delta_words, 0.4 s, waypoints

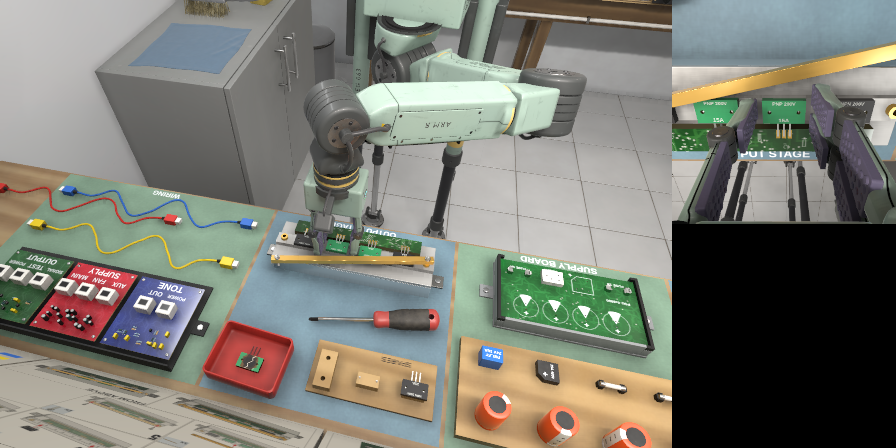R -3 558 448, 0 100 0, -97 0 24, 44. Camera 622, -1 75 66, 100 1 0

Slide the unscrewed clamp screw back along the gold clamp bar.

R left 1 up 16 ccw 2 close 29
